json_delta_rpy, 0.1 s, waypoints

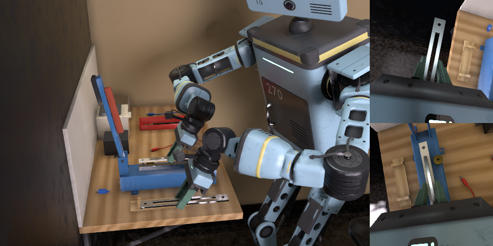R 479 -100 103, 50 -13 -86, -26 -97 0, 19. L 561 202 149, 48 -13 -87, -26 -97 0, 27. Base. Camera 875 1023 811, -33 -84 -44, -93 38 -1

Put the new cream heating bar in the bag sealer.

{"right": {"position": {"x": 0.0, "y": -0.1, "z": -8.4}, "rotation": {"roll": 0.0, "pitch": 0.2, "yaw": 0.1}, "grip": 0.00}, "left": {"position": {"x": -0.7, "y": -0.8, "z": 0.2}, "rotation": {"roll": 0.1, "pitch": 0.0, "yaw": -0.3}, "grip": 0.00}, "base": {"forward": -0.6, "left": 0.0, "turn_left": 0.0}}
